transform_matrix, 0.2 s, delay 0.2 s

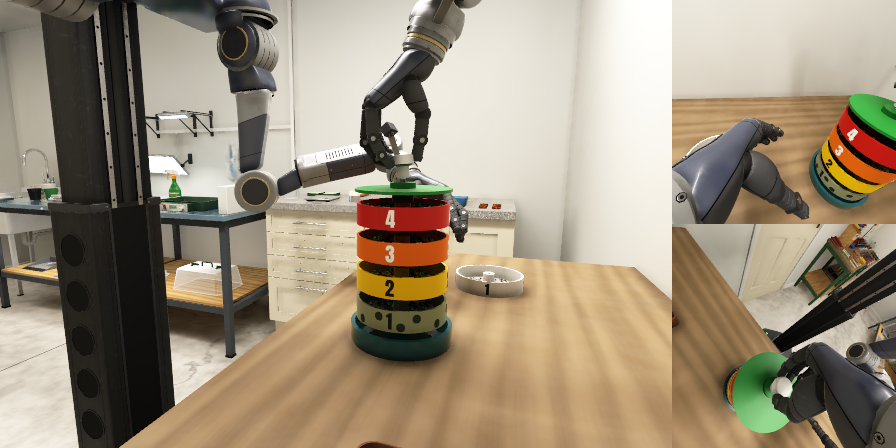R 471 0 269, 21 7 -98, -93 -31 -22, 23, tips 14 29 124, 21 67 125, 4 68 126, -12 62 122, -28 65 110. L 474 172 141, 0 -71 -71, -100 0 0, 96, tips 15 12 123, 21 -106 124, 4 -106 125, -13 -107 122, -28 -104 102. Base. Camera 605 -563 268, -38 91 -16, 92 38 -1
right matrix: 0.315 -0.926 0.208 0.471 -0.949 -0.306 0.073 0.000 -0.004 -0.220 -0.975 0.269; gripper: 0.023; thumb: 0.014 0.029 0.124; index: 0.021 0.067 0.125; middle: 0.004 0.068 0.126; ring: -0.012 0.062 0.122; little: -0.028 0.065 0.110
left matrix: -0.003 -1.000 0.002 0.474 -0.707 0.000 -0.707 0.172 0.707 -0.004 -0.707 0.141; gripper: 0.096; thumb: 0.015 0.012 0.123; index: 0.021 -0.106 0.124; middle: 0.004 -0.106 0.125; ring: -0.013 -0.107 0.122; little: -0.028 -0.104 0.102
base: 0.000 0.000 0.000

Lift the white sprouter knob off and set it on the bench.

right matrix: 0.407 -0.891 0.203 0.472 -0.914 -0.397 0.086 0.001 0.004 -0.221 -0.975 0.273; gripper: 0.009; thumb: 0.016 0.056 0.114; index: 0.020 0.051 0.120; middle: 0.004 0.059 0.122; little: -0.028 0.064 0.110
left matrix: -0.002 -1.000 0.002 0.474 -0.707 0.000 -0.707 0.172 0.707 -0.003 -0.707 0.140
